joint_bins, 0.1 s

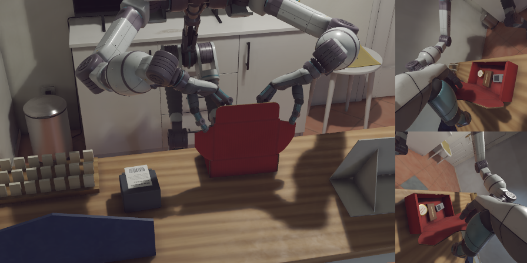R joints 95 33 -45 83 100 -80 -90, 842 -80 1014, 45 31 -83, -50 86 5, 72, tips 21 12 153, 30 105 155, 6 104 154. L joints 105 41 -62 80 115 -74 -101, 849 132 1014, 45 -33 -83, 55 84 -3, 73, tips 21 -12 153, 30 -105 155, 6 -104 154. Torso joints 392. Base. Camera 2258 -397 1902, -83 15 -54, 18 98 0

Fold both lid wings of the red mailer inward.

124 130 127 133 122 134 134 116 128 131 128 128 125 128 128 125 128 125 131 127 134 122 136 136 120 128 125 128 128 131 128 128 131 128 128 128 128 128
